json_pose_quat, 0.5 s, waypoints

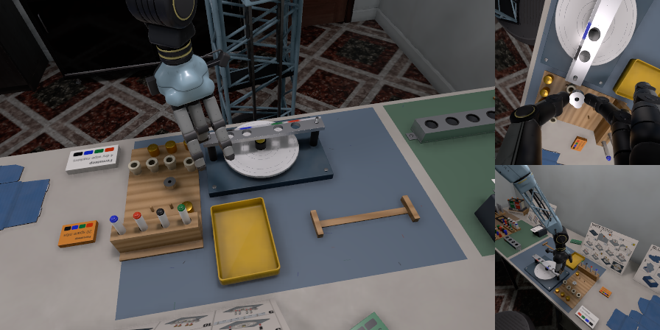R 481 -353 139, 1 0 -100, 99 16 1, 24, tips 0 -26 175, 30 108 171, 0 21 178, -30 94 177. Base. Camera 1010 -391 620, -62 18 -77, 34 94 -6
{"arm": {"position": [0.481, -0.353, 0.139], "rotation": [0.004, 0.646, 0.763, 0.003], "gripper": 0.024, "thumb": [0.000, -0.026, 0.175], "index": [0.030, 0.108, 0.171], "middle": [0.000, 0.021, 0.178], "ring": [-0.030, 0.094, 0.177]}, "base": [0.000, 0.000, 0.000]}

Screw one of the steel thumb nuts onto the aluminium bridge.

{"arm": {"position": [0.473, -0.325, 0.134], "rotation": [0.001, 0.474, 0.881, 0.003], "gripper": 0.010, "thumb": [0.000, -0.016, 0.172], "index": [0.030, 0.108, 0.170], "middle": [0.000, 0.006, 0.172]}}
